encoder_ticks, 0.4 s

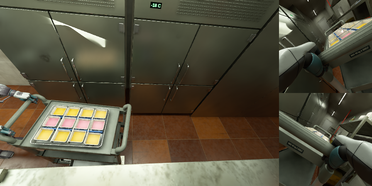R joints 20 9 -11 106 -6 -51 18, 749 -170 34, 49 0 -87, 87 -3 49, 0, tips 16 56 147, 30 59 153, 6 79 150. L joints 29 15 -20 102 -5 -62 26, 773 162 40, 38 6 -92, -93 -1 -38, 0, tips 21 -51 150, 30 -62 154, 6 -53 149. Torso joints 558. Base. Camera 1721 -607 1108, 10 65 -75, 99 -5 9
2281,2151,1928,3258,1984,1462,2258,0,16,56,147,30,59,153,6,79,150,2379,2223,1823,3211,1994,1344,2341,0,21,-51,150,30,-62,154,6,-53,149,558,0,0,2048

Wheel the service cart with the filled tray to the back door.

2284,2154,1924,3256,1989,1453,2253,0,27,88,133,28,33,140,6,80,150,2377,2227,1824,3210,2005,1346,2338,0,27,-84,133,29,-35,140,7,-50,147,560,71,-6,2054
